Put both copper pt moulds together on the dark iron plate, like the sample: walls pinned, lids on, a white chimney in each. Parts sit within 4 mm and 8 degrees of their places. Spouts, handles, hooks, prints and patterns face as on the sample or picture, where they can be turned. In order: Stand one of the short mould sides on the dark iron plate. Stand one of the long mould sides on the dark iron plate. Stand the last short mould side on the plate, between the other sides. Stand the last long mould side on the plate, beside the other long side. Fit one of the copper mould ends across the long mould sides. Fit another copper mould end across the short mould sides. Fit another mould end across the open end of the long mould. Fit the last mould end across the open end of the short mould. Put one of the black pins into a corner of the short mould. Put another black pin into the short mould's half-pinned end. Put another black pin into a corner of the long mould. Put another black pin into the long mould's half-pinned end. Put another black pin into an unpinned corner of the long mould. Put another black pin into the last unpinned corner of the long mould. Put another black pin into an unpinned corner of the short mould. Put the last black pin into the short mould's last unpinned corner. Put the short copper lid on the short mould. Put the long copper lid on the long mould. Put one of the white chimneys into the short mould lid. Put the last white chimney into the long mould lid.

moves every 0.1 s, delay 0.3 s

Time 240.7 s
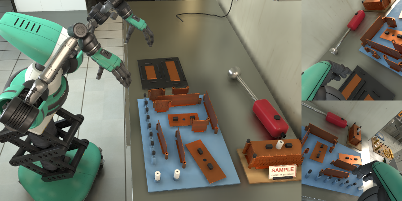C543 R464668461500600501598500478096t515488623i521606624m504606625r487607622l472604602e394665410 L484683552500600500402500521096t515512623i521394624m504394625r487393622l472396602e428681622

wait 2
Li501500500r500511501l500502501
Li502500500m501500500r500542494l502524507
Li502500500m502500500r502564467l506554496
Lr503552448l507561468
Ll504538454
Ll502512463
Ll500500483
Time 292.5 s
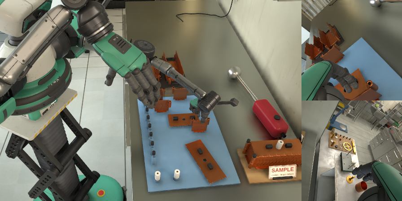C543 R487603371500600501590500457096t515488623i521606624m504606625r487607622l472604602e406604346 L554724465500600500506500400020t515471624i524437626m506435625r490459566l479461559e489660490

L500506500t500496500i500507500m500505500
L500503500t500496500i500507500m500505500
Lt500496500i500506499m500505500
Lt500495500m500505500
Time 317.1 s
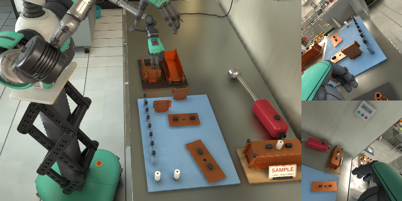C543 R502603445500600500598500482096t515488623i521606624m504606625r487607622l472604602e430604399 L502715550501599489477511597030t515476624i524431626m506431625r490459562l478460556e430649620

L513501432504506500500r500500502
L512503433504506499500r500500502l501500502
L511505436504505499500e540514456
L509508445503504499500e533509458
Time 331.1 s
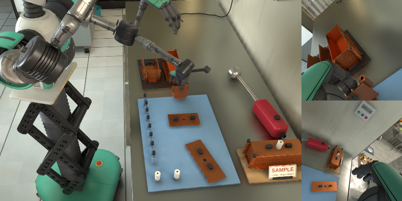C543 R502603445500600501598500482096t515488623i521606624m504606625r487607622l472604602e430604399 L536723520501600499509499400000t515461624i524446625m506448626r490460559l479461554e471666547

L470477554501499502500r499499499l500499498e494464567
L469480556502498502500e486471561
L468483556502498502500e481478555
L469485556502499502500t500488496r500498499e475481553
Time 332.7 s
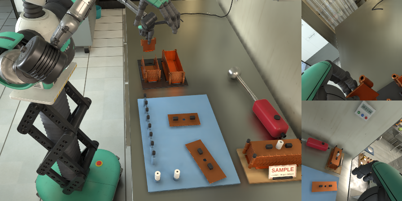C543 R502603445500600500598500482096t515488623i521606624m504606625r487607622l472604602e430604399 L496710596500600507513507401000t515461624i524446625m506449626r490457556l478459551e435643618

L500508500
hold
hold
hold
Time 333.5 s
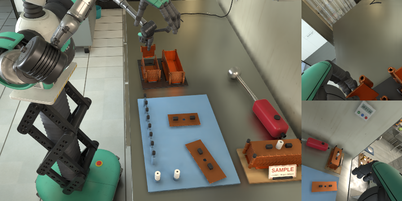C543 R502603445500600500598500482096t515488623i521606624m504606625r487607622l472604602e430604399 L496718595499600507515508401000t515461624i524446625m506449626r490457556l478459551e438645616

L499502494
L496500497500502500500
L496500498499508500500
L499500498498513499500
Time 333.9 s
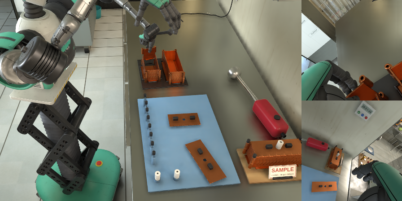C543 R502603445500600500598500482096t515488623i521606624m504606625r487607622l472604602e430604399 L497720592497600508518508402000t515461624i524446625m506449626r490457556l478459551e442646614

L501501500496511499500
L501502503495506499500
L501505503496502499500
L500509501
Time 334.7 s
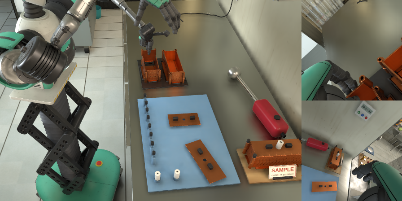C543 R502603445500600500598500482096t515488623i521606624m504606625r487607622l472604602e430604399 L497724593499600503502503400000t515461624i524446625m506449626r490457556l478459551e438645616

L499508499
L500504500
hold
L499500500
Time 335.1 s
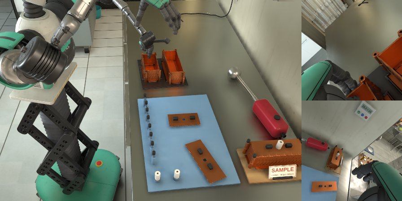C543 R502603445500600500598500482096t515488623i521606624m504606625r487607622l472604602e430604399 L497729592499599510502510401000t515461624i524446625m506449626r490457556l478459551e442647613

hold
hold
L500500500t500491497i499504498m500505497
L500501500t500497499i500501499m500502499
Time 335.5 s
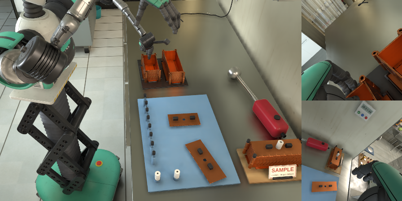C543 R502603445500600500598500482096t515488623i521606624m504606625r487607622l472604602e430604399 L497730592499599510502510401000t515461624i524446625m506449626r490457556l478459551e443647613

L500500500t500501500i500499500m500499500
L499497500i500499500
L499491500t500502500i500498500m500498500
L500483500t500502500i500497500m500498500
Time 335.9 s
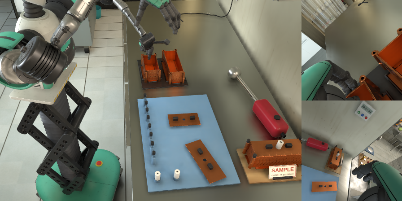C543 R502603445500600500598500482096t515488623i521606624m504606625r487607622l472604602e430604399 L497730592499599510502510401000t515462624i524446625m507448626r490457556l478459551e443647613

L500474498t500506500i500494501m500493500r500501501l500501501
L499468496500501501500t500511500i500489501m500487500r500501502l501502503
L499469485500506500500t500515500i500485500m500483499r500502506l501502505
L499475472500512500500t500510500i500489500r500501504
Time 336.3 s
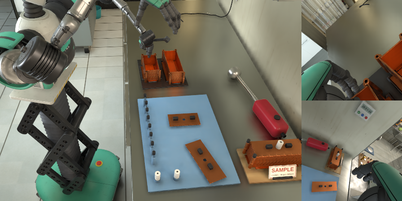C543 R502603445500600500598500482096t515488623i521606624m504606625r487607622l472604602e430604399 L497723591499599510502510401007t515465624i524442625m507444626r490457556l478459551e441646615

L498482455499518500500r500502504
L497487442498523500500r500502503l500499503e518497489
L496492434497526500500t500501500r500501503e525498482
L496496432497527501500l500500503e528499479
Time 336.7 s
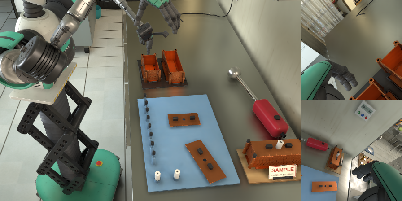C543 R502603445500600500598500482096t515488623i521606624m504606625r487607622l472604602e430604399 L496712580501600510487510401035t515478624i524428626m507428625r490459561l479461556e442644614

L497499432497528501500r500500502e530502473
L497500433497528501500r500500502e529502472
L496502433497527501500r500499501e529502468
L497503433498527502500r500499501e529503463
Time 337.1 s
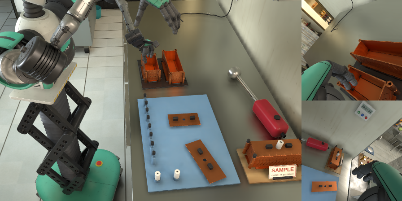C543 R502603445500600500598500482096t515488623i521606624m504606625r487607622l472604602e430604399 L495710552503600506450506414036t515479624i524428626m507427625r490461564l478461559e453644605

L497504434498527502500e526503461
L497506436497526502500e521505463
L498508446498522501500e517503467
L498509458498517501500
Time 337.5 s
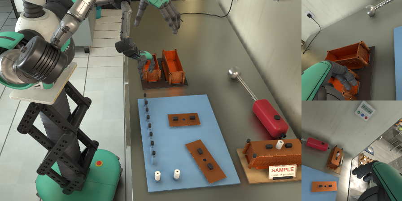C543 R502603445500600500598500482096t515488623i521606624m504606625r487607622l472604602e430604399 L493712524502600502420503440036t515479624i524428626m507427625r490460566l478461559e465645590

L499511475498510501500
L500509488499505500500
L500506497
hold
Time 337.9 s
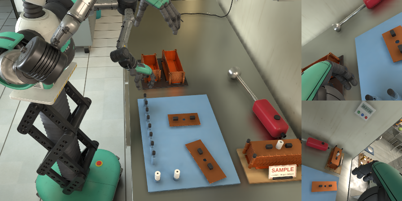C543 R502603444500600500598500482096t515488623i521606624m504606625r487607622l472604602e430604399 L492715505500600500408500462036t515479624i524428626m507427625r490460566l478461559e471647579

hold
L500500500
L500501500t500497500i500504500m500502500
L500504500t500495500i500506500m500504500
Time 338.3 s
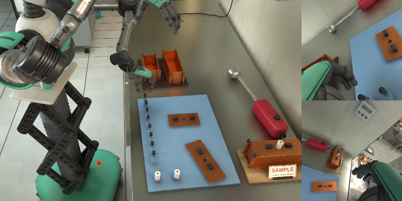C543 R502603445500600500598500482096t515488623i521606624m504606625r487607622l472604602e430604399 L492717504501600500407500463036t515479624i524428626m507427625r490460566l478461559e471647578

L500507500499500500500t500495500i500506500
L500511500t500495500i500506500m500504501
L500514500t500496500i500506500m500504501
L500512500t500496500i500506500m500505500
L500508500t500496500i499507500m500506500
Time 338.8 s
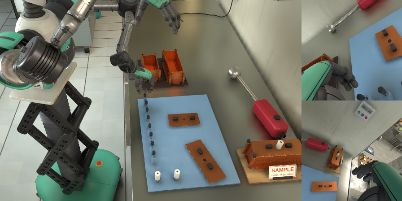C543 R502603445500600500598500482096t515488623i521606624m504606625r487607622l472604602e430604399 L492719504501600499407500463027t515474624i524434626m507431625r490460566l478461559e471649578

Lt500496500i499507500m500506500
L499501500t500496500i500507500m500506500
Lt500496500i500507499m500506499
Lt500495500i500502499m500506499
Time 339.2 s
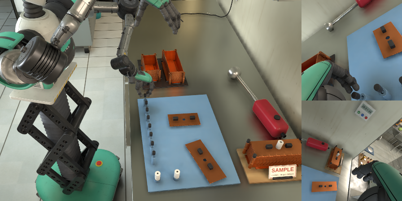C543 R502603445500600500598500482096t515488623i521606624m504606625r487607622l472604602e430604399 L492724504500600499407500463015t515469624i524441626m507437626r490460566l478461559e471651577

L500500500500500501500t500495500m500506500
Lt500497499i499504499m500501499
Lt500493497i498508498m499503498r500500498l501500499
Lt501490496m499504497r500500497l501500497
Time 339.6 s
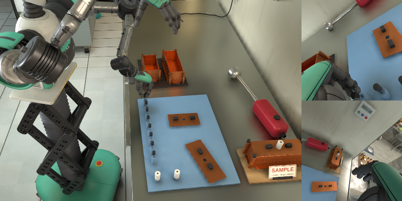C543 R502603445500600500598500482096t515488623i521606624m504606625r487607622l472604602e430604399 L492724504500600499407500463006t515465625i524445626m507443626r490460566l478461559e471651577

L499498500
L499494500t501490497i498507498m500505498r500500497
L499488500t501490497i498508497m500506498r500500497l500500498
L499481500m500505498l501500498e501488501
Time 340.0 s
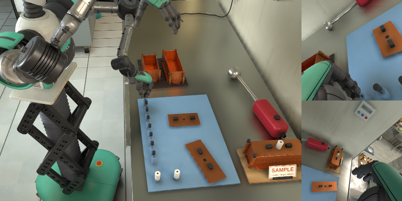C543 R502603445500600500598500482096t515488623i521606624m504606625r487607622l472604602e430604399 L492724504500600499407499463004t515464624i524447626m506443625r490460564l479461557e471651577

L500471500i499506498r500500497l500499498
L500462501l500499498
L500463508500498500500r500499497l500500498
L501469518501494500500i498506498m500505498l500499498
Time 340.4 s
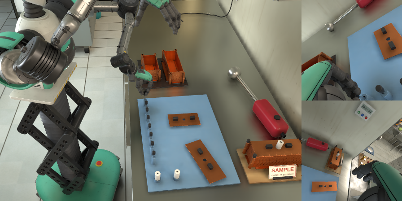C543 R502603445500600500598500482096t515488623i521606624m504606625r487607622l472604602e430604399 L492718504500600499407499463004t515465624i524448626m506444625r490460561l479461555e471647578

L502476536501490500500t502488496m500506497l500499498
L502481551500485500500t502487496i498507497m499507497r499499498e479489539
L502487562500482500500t502488496i498506497m499506497l500499499e471492546
L502490567501481500500t502487496i498507497m499507497r500499499e466494545
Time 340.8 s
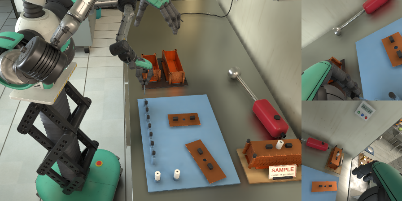C543 R502603445500600501598500482096t515488623i521606624m504606625r487607622l472604602e430604399 L492704509500600499409500458003t515464624i524448626m506444625r490459558l479459552e468642586

L502494568501481500500t502486495r500498499
L502498568501480500500t502487496
L503498568501480500500
L503500568501480500500t501488496m500508496
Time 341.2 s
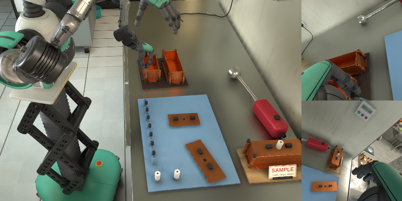C543 R502603445500600500598500482096t515488623i521606624m504606625r487607622l472604602e430604399 L493698536501600499423500437002t515464624i524449625m506444625r490458556l478458551e454639605

L503502566500481500500
L503503562500482500500
L502506551501485500500t501490497i498505498m500507496
L501508538501489500500t500492498m500507497
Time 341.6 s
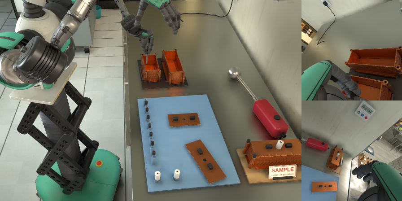C543 R502603445500600501598500482096t515488623i521606624m504606625r487607622l472604602e430604399 L495698564501600500444500417001t515463624i524449625m505443625r490457556l478458551e435640618

L501510522501494500500i498504499m500506497
L501510509501497500500
L500507502
hold
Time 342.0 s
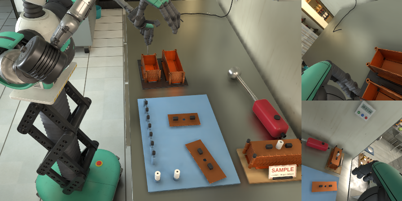C543 R502603445500600500598500482096t515488623i521606624m504606625r487607622l472604602e430604399 L495701584501600500461500408002t515463624i524449625m505443625r490457556l478458551e426641622

hold
hold
L495500505
L489501510
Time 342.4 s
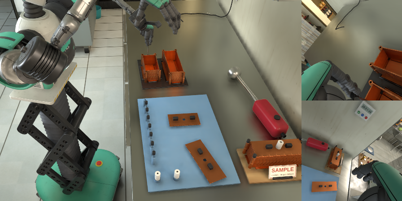C543 R502603445500600500598500482096t515488623i521606624m504606625r487607622l472604602e430604399 L496703585501600500462501407002t515463624i524449626m505443625r490457556l478458551e426641622

L484502514499500499500
L484503514
L486504512
L491504508
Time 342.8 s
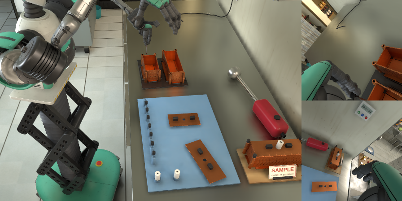C543 R502603445500600500598500482096t515488623i521606624m504606625r487607622l472604602e430604399 L492704589501600500462500407002t515463624i524449626m505443625r490457556l478458551e420641623

L496504505
L499504501
L500505500
L500506500
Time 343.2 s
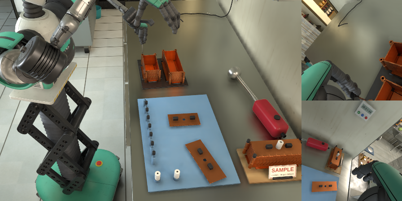C543 R502603445500600500598500482096t515488623i521606624m504606625r487607622l472604602e430604399 L488706593502600500462500407002t515463624i524449626m505443625r490457556l478458551e414641625

L499505500
L499504500
L500502500
hold
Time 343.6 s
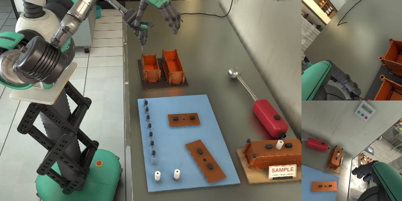C543 R502603445500600500598500482096t515488623i521606624m504606625r487607622l472604602e430604399 L488708593501600500462500407002t515463624i524449626m505443625r490457556l478458551e415641625

hold
hold
L500504500
L500510500
L500516500
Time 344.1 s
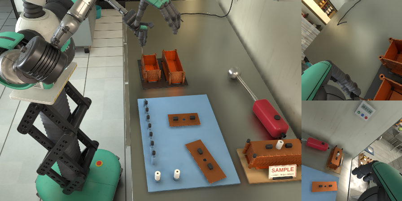C543 R502603445500600500598500482096t515488623i521606624m504606625r487607622l472604602e430604399 L488709593502600500462500407002t515463624i524449626m505443625r490457556l478458551e415641624

L500521500
L500523500
L499522500
L500516500
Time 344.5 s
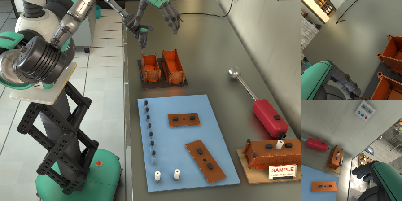C543 R502603445500600500598500482096t515488623i521606624m504606625r487607622l472604602e430604399 L488715593502600500462500407002t515463624i524449626m505443625r490457556l478458551e417642624

L499511500
L500505500
L500502500
hold
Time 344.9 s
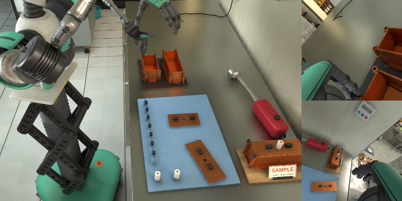C543 R502603445500600500598500482096t515488623i521606624m504606625r487607622l472604602e430604399 L488722593501600500462500407002t515463624i524449626m505443625r490457556l478458551e419643624

hold
L500500500t500494498i499503499m500505498
L500501500t500498499i500501499m500502499
L500500500t500501500i500499500m500499500
L499498500t500501500i500498500
L500492500t500502500i500498500m500498500
L500485499t500502500i500498500m500498500
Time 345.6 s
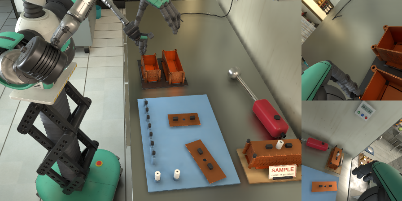C543 R502603445500600500598500482096t515488623i521606624m504606625r487607622l472604602e430604399 L488723593502600500462500407003t514464624i524449626m505443625r490457556l478458551e420643623

L500479497500501500500t500506500i500493500m500494500r500501501l500501501
L500477493500502500500t501510500i500484500m500489500r500501502l500500503
L501480479500506500500t501513500i500482500m501487500r500502506l500502505
L502484463501511500500t501508500m501492500r500501504l500501503
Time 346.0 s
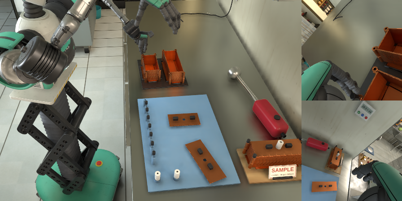C543 R502603445500600500598500482096t515488623i521606624m504606625r487607622l472604602e430604399 L488719592502600499462500407008t514467624i524446626m505440626r490457556l478458551e418642624

L504489448501516500500t500504500l501502505
L505492439500519500500r500502503e540501488
L505496436500520501500r500502503l501501503e546498482
L505497436500520500500r500501503l500500502e548499476
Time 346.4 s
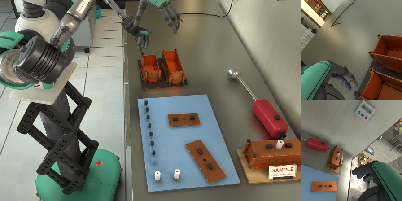C543 R502603445500600500598500482096t515488623i521606624m504606625r487607622l472604602e430604399 L488711581502600500452501412036t515478624i524428626m506428626r490459561l478460555e424643622

L503500435499520501500r500500502e547501472
L503500434499520500500
L504500435499520500500r500499501
L505502435500520500500r500499501
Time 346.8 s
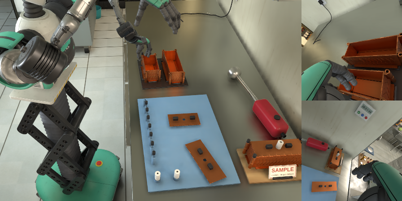C543 R502603445500600500598500482096t515488623i521606624m504606625r487607622l472604602e430604399 L490709554501600500429501430037t515479624i524427626m506428626r490461564l478461559e444642613

L505503435500520500500e537503458
L504503435499520500500e532502455
L504504437499519500500e527502456
L504506440499518500500e522504457
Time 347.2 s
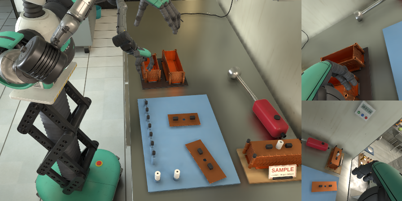C543 R502603445500600500598500482096t515488623i521606624m504606625r487607622l472604602e430604399 L492710527501600500412501453037t515479624i524427626m506428626r490460565l478461560e462644596

L503509450499516500500e516504462
L503510461499512500500e510506472
L502511477499507500500e505506483
L501510490499504500500
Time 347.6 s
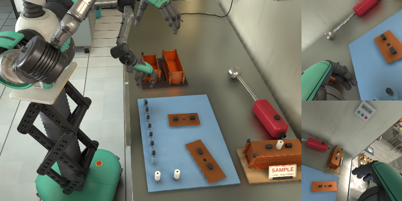C543 R502603445500600500598500482096t515488623i521606624m504606625r487607622l472604602e430604399 L493712501500600500402500479037t515479624i524427626m506428626r490460566l478461560e471645577

L500506498
hold
L500500501
hold
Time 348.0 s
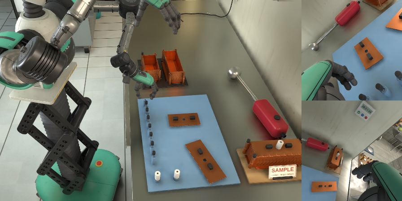C543 R502603445500600500598500482096t515488623i521606624m504606625r487607622l472604602e430604399 L493717492500600500401500489037t515479624i524427626m506428626r490460566l478461560e473647572

hold
hold
L500504500t500495500i500506500m500506500
L500508500
L500512500t500495500i500507500m500506500
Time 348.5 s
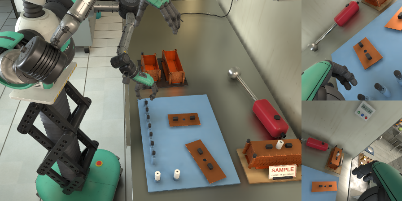C543 R502603445500600500598500482096t515488623i521606624m504606625r487607622l472604602e430604399 L493717492500600499401500489037t515479624i524427626m506428626r490460566l478461560e473647573

L500513500t500496500i500507500m500506500
L500512499t500496500i500507500m500506500
L500508499t500496500i500507499m500506499
L500504500t500496500i500507499m500506499
